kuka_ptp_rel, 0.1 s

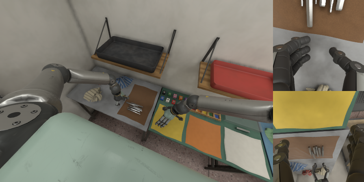R joints 81 25 -126 96 -32 -4 -23, 462 -41 107, 0 34 -94, -100 0 0, 126, tips 0 -75 145, 23 74 147, 0 74 147, -23 74 147. L joints 60 52 -101 87 -49 -20 120, 483 340 49, 10 1 -99, -99 0 -10, 41, tips 0 33 145, 23 -26 147, 0 -26 147, -23 -25 147. Torso joints 870. Base. Head 23 54. Camera 123 30 847, 53 22 -82, 39 -92 0

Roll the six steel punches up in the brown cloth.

L: GRIP(32.7)
L: SET_thumb({thumb_x 0.0, thumb_y -2.8, thumb_z -1.2})
